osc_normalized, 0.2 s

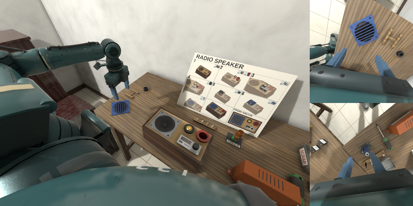R 334 -435 1063, 1 0 -100, 36 93 1, 49. L 360 459 941, 0 -1 -100, 97 23 0, 82. Base. Head 37 45. Camera 94 49 1321, 56 43 -71, 61 -80 0

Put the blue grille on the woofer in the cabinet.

[0.000, 0.000, 0.000, 0.000, 0.000, 0.000, 0.11, 0.004, 0.210, -0.117, 0.010, -0.001, -0.390, -0.49, 0.000, 0.000, 0.000, 0.000, 0.000]
